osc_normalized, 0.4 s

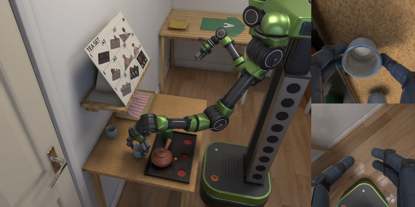R 383 -359 151, 41 -29 -87, -57 -82 0, 28, tips 0 -23 146, 12 22 146, -12 22 147. L 598 459 46, 0 0 -100, 94 -35 0, 50, tips 0 33 145, 12 -34 147, -12 -34 147. Base. Camera 314 1288 1070, 17 -75 -64, -98 -22 0

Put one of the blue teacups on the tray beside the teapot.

[0.000, 0.000, 0.000, 0.000, 0.000, 0.000, 0.56, 0.000, 0.000, 0.000, 0.000, 0.000, 0.000, 0.000, 0.000, 0.000, -0.049, -0.007, 0.141, 0.000, 0.000, 0.000, 0.47, 0.000, -0.046, -0.006, 0.000, 0.049, -0.009, 0.000, 0.042, -0.008, 0.000, 0.000, 0.000]
